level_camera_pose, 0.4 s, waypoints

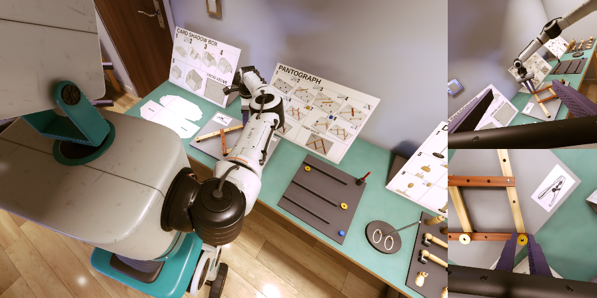R 69 771 687, 0 100 0, 3 0 100, 22. L -392 442 569, 96 19 19, 12 32 -94, 128. Base. Camera 835, -4 82 56, 100 4 0
R517693422500600500503500600022 L402611392596519519512532406128 B500500500

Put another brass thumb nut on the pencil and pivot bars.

R518693422500600500573500568037 L402611392596519519513532406128
